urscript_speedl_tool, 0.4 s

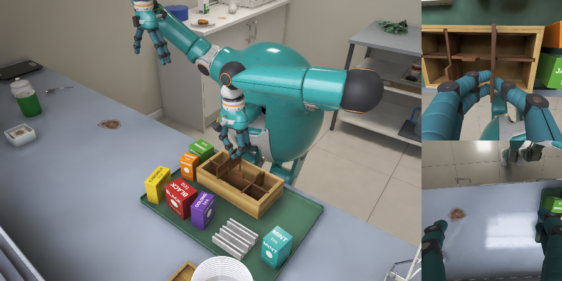R -212 383 1032, 0 100 0, 76 0 -65, 126, tips 0 -75 146, 12 74 147, -12 74 147. L 56 571 727, 3 100 -9, -72 8 69, 0, tips 0 9 145, 12 -7 146, -12 -6 146. Base. Camera 688, -1 59 81, 100 2 0

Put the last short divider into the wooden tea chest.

speedl(in_tool([0.000, 0.000, 0.000, 0.00, 0.00, 0.00]), a=5) # right
rq_move(0) # right
set_thumb([0.000, 0.000, 0.000]) # right
set_index([0.000, 0.000, 0.000]) # right
set_middle([0.000, 0.000, 0.000]) # right
speedl(in_tool([-0.008, 0.004, 0.064, 0.00, 0.02, 0.00]), a=5) # left
rq_move(254) # left
set_thumb([0.000, 0.000, 0.000]) # left
set_index([0.000, 0.000, 0.000]) # left
set_middle([0.000, 0.001, -0.003]) # left
set_base([0.000, 0.000, 0.000])
